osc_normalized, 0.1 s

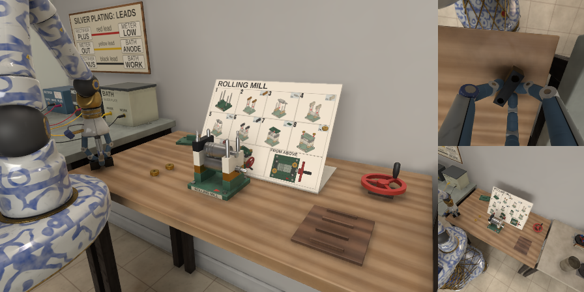R 340 192 30, 0 0 -100, 45 90 0, 18, tips 0 -22 147, 11 10 143, -10 10 144. Base. Camera -169 -658 383, 77 54 -33, 56 -83 -4

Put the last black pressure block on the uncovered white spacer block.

[0.025, -0.048, 0.071, -0.012, -0.008, 0.014, 0.95, 0.000, 0.000, 0.000, 0.000, 0.000, 0.000, 0.000, 0.000, 0.000, 0.000, 0.000, 0.000]
